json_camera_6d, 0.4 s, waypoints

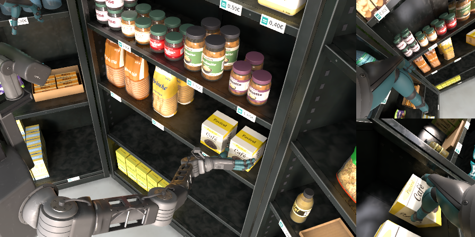R 254 129 1545, 63 -57 53, 78 46 -44, 96, tips 3 10 124, 21 133 106, 4 131 110, -13 132 105. L -565 -352 1357, -2 71 70, -60 55 -57, 96, tips 15 12 123, 21 -106 124, 4 -106 125, -13 -107 122. Camera 2148, 1 -71 -70
{"right": {"position": [0.254, 0.129, 1.545], "rotation": [-0.006, -0.686, -0.727, 0.776, 0.455, -0.436], "gripper": 0.096, "thumb": [0.003, 0.010, 0.124], "index": [0.021, 0.133, 0.106], "middle": [0.004, 0.131, 0.110], "ring": [-0.013, 0.132, 0.105]}, "left": {"position": [-0.565, -0.352, 1.357], "rotation": [0.798, 0.432, -0.421, -0.603, 0.554, -0.574], "gripper": 0.096, "thumb": [0.015, 0.012, 0.123], "index": [0.021, -0.106, 0.124], "middle": [0.004, -0.106, 0.125], "ring": [-0.013, -0.107, 0.122]}}

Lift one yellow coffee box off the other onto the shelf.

{"right": {"position": [0.255, 0.130, 1.546], "rotation": [-0.006, -0.687, -0.727, 0.776, 0.455, -0.437], "gripper": 0.096, "thumb": [0.003, -0.004, 0.124], "index": [0.022, 0.139, 0.100], "middle": [0.004, 0.141, 0.105], "ring": [-0.014, 0.142, 0.097]}, "left": {"position": [-0.565, -0.352, 1.357], "rotation": [0.798, 0.431, -0.421, -0.603, 0.554, -0.574], "gripper": 0.096, "thumb": [0.015, 0.012, 0.123], "index": [0.021, -0.106, 0.124], "middle": [0.004, -0.106, 0.125], "ring": [-0.013, -0.107, 0.122]}}
